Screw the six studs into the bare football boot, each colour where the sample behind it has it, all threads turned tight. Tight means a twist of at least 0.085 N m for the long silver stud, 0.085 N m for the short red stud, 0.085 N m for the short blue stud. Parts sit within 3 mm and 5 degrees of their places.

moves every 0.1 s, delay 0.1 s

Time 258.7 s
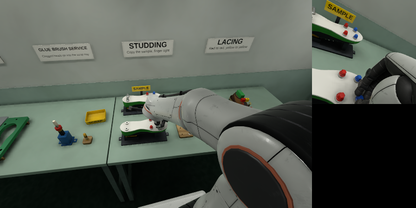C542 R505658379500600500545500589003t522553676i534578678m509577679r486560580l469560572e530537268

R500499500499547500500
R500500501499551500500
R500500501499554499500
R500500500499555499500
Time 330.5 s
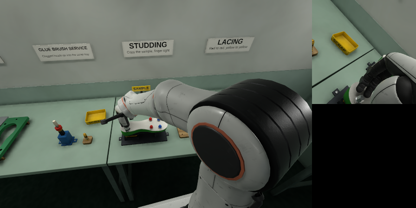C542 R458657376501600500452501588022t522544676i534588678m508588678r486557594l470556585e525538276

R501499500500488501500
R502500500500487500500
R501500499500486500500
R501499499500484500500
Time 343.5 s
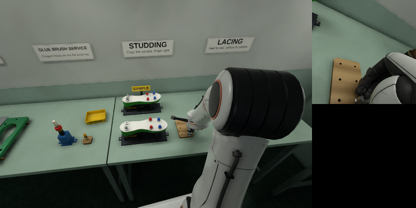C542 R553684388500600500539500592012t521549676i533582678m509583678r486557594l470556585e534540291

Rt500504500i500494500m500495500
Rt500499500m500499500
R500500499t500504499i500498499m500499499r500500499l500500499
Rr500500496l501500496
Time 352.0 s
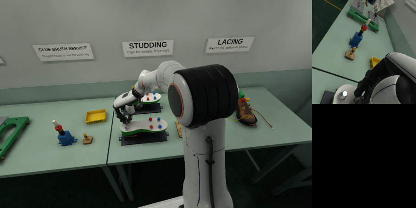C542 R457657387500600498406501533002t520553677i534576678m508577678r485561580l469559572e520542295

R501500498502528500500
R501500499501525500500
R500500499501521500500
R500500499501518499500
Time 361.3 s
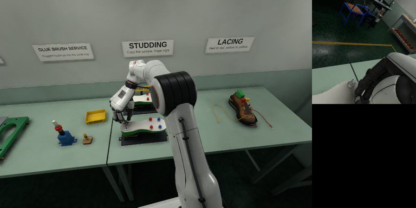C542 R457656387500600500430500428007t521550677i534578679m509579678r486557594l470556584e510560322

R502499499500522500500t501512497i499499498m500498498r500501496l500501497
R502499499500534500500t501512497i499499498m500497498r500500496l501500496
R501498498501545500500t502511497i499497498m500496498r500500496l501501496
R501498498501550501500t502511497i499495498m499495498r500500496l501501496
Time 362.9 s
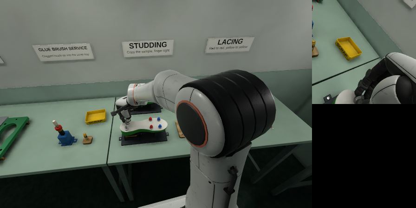C542 R457657387500600499444500583003t521554676i534578678m508578677r486560580l469560572e521539284

R500499499500513499500
R500499500500514500500
R500499500501515500500
R500499500501516499500
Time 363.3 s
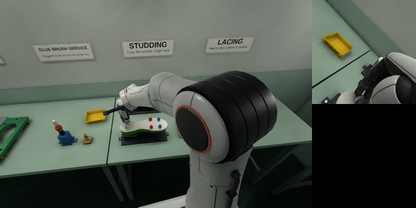C542 R457657387500600499463501593003t521554676i534578678m508578677r486560580l469560572e520539283

R500499500500518499500
R500499500500522500500
R500499500500526500500
R500499500501530499500
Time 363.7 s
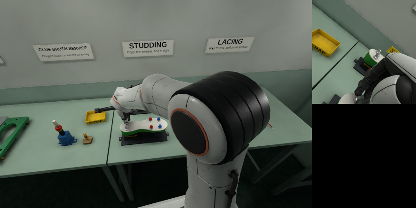C542 R457657387499600499492501600003t521554676i534578679m508578677r486560580l469560572e517540284

R500499501501537499500
R501499501500544499500
R501499501500548499500
R501499500500549499500
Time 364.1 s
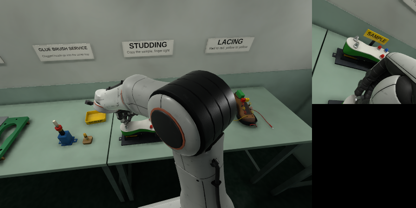C542 R457657387499600500549501587003t521554676i534578679m508578677r486560580l469560572e506544291

R501499500499550499500
R501499500499550499500
R502499500499551499500
R502499500499552499500
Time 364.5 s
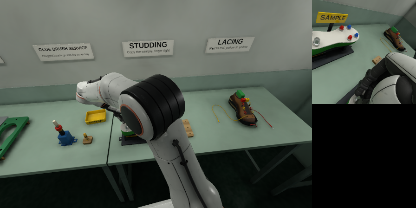C542 R457657387499600501595500531003t521553676i534578679m508578677r486560580l469560572e493555305

R502499500499554500500
R503500500499553500500
R503499500499553500500
R503499500499554501500
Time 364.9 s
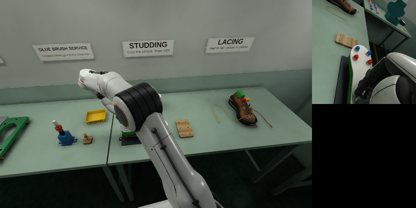C542 R457657387501600501589500454003t521553676i534578678m508578677r486560580l469560572e488570321

R503500500499552501500
R503499500499549501500
R502499500500542501500t502506498i499497498m500499499
R502499499500530502500t500501500i500499500m500499500
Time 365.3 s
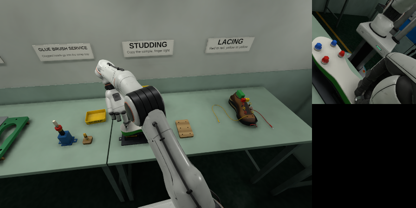C542 R457657387501600500533500405003t521554676i534578678m508578677r486560580l469560572e493576330

R502499499500519502500t500499500i500501500m500501500
R502499499500509501500t500498500i500501500m500502500
R501499499t501498500i500503500m500503500
Rt501498500i500503500m500503500
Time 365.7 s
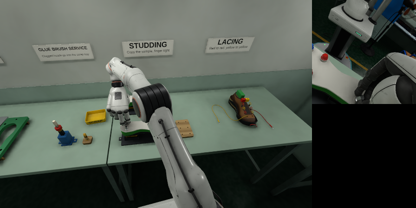C542 R457657387501600500509500400007t520551677i534579678m508579677r486560580l469560572e496575330

R501499499500500501500t501492500i500511500m500508501r500498503l500499502
Rt501492500i500508500r500497509l501497507
Rt500495500r500498508l501498505
Rt500500499l501498508
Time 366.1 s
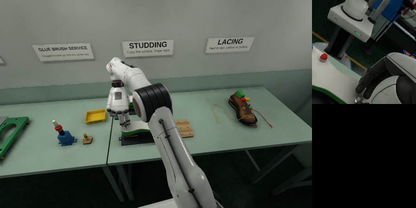C542 R457657387500600500509500400023t521543677i534588678m508587678r486557586l469557577e496575330

R501498500500496500500t500502500i500499500r500500503
R501497500500487500500r500500503l501499505
R501496499500475500500r500500503l500500502
R501496498500464500500r500500503l500499502
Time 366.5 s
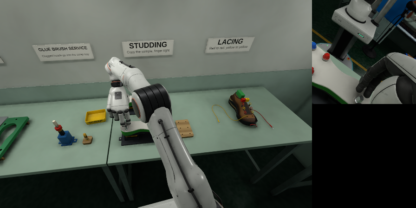C542 R457656387500600500523500403022t521545677i534588678m508588678r486557591l470556583e493576329

R501496499500457499500r500500503
R500497499500452499500
R500498499500449499500l501500500
R501499498501448499500
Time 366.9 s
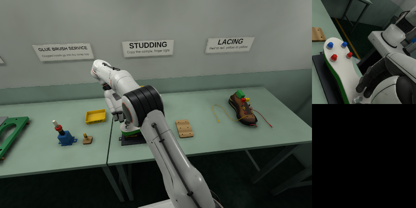C542 R457655387499600499578501437021t521545677i534588678m508588678r486557594l469555585e488570321

R502499498501446499500
R501498498501447499500
R501498499501447499500
R501498499501448500500
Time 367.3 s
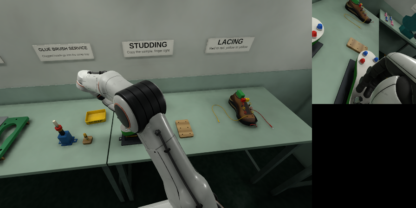C542 R457655387500600499599501512021t521545677i534588678m508588678r486557594l470555585e493556306

R501498498501449500500
R501498498501451500500
R500499498501451500500
R501499498501451501500
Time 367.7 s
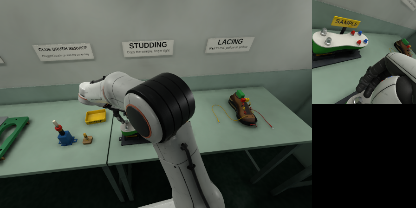C542 R457655388501600499563500578021t521545677i534588678m508588678r486557594l470555585e506544292

R502499497501452502500
R502498497501457502500
R502498498501467501500
R501499499501472501500
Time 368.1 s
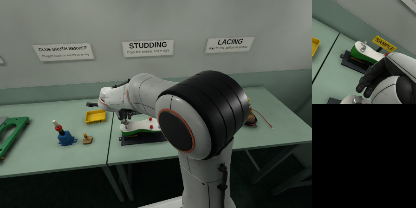C542 R457656387501600499501501600021t521545677i534588678m508588678r486557594l470555584e517540284

R501499499500476502500
R502498500500479502500
R502498500501482501500
R502499500501485501500
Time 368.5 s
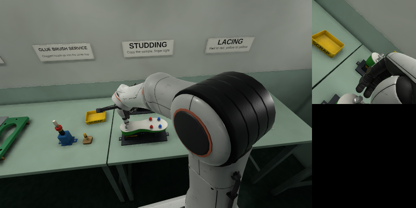C542 R457655387501600499467501594021t521545677i534588678m508588678r486557594l470555584e520539282

R501499500500486501500
R501499500500487501500
R501499500500486501500
R502499499499486500500
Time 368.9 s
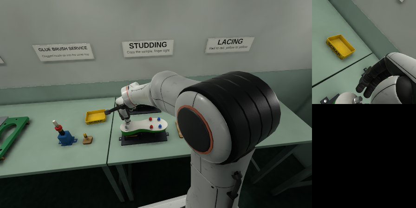C542 R457655387501600500447500585021t521545677i534588678m508588678r486557594l470555584e521539284

R501499499499485500500
R501500499500484501500
R501499500500482501500
R501499500500479501500
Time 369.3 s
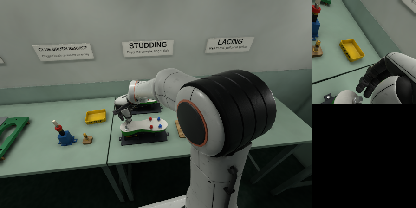C542 R457655387501600500429500570021t521545677i534588678m508588678r486557594l470555584e521540287

R501499500500476501500
R501499500499471500500
R502500500499466500500
R502500500499462500500
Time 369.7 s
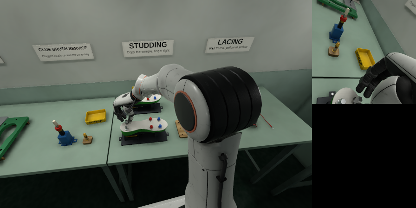C542 R456655387501600501407500537021t521545677i534588678m508588678r486557594l470555584e520542296

R502500499499456500500
R502501500498451500500
R502503500498451500500
R502505500498453499500t500504500i500495500m501496500
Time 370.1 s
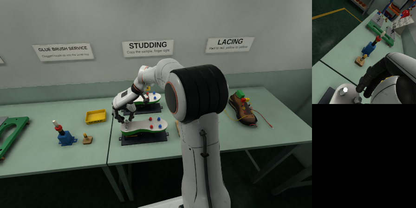C542 R457655387499600502405500470021t521545677i534588678m508588678r486557594l470555584e515552313

R501504499498464499500t500505500i500494500m501495500
R501503499498476498500t500505500i500493500m500494500
R502502499499488498500t500505500i500493500m500494500
Rt500505500i500493500m500494500
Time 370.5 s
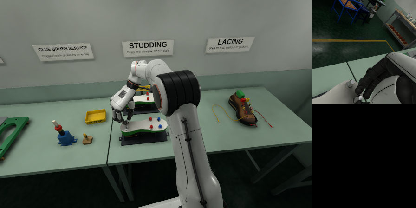C542 R457656387499600501429500429010t522550677i534581679m509582678r486557594l470555584e510560322

Rt500500499i499493500m500494500
Rt500499499i499499499m500494499
Rt500506498i499496498m500498498r500500499
Rt501512498i499495498m500498498r500500496l500501497
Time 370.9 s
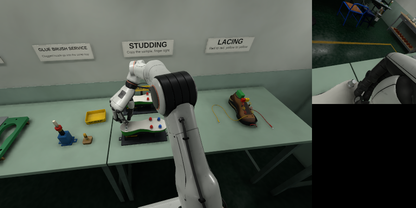C542 R457657387500600500430500429006t521549676i534577679m509577679r486557594l470555584e510560322

Rt501514497i499494498m499497498l501500496
R502499499500506500500t501509498i499495498m499497498r500500496l501501496
R501499499500517500500i498494498r500500496l501501496
R501499498500530501500t502508497m500496498r500500496
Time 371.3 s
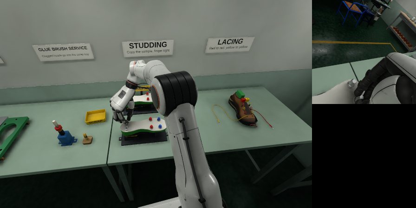C542 R457657387501600500425500434003t521553677i534577678m509577678r486557589l470556580e511558320

R501499498500542501500t502510497i498494498r500501496l500501497
R501499499501549501500t503512496i498493497r500501496l500501497
R501499498502550500500r499501496l500501497
R501499498502548500500r499501496l500501497
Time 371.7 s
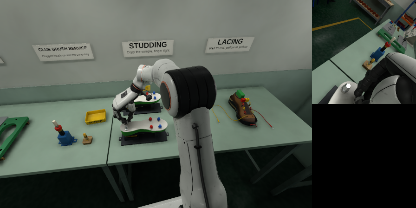C542 R457657387501600499400501491002t520553676i534576678m509577677r486558584l470558576e518547305

R501499498502542501500t503511497l500501497
R501499499502537501500
R500498499502532500500r500502498
R500499499502526500500
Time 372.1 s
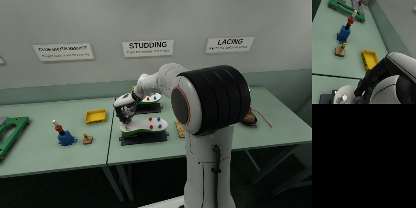C542 R457657387500600498414501550002t520553676i534576678m509577677r486559581l469559573e520541291

R500499499502522500500
R501499499501519500500
R500499499501516499500
R500499499501515499500
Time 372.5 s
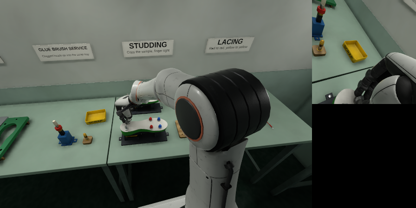C542 R457657387500600499434501575002t520553676i534577678m509577677r486560580l469559572e521540286

R500499499501514500500
R500499499501513500500
R500499500500513500500
R500499500500513500500
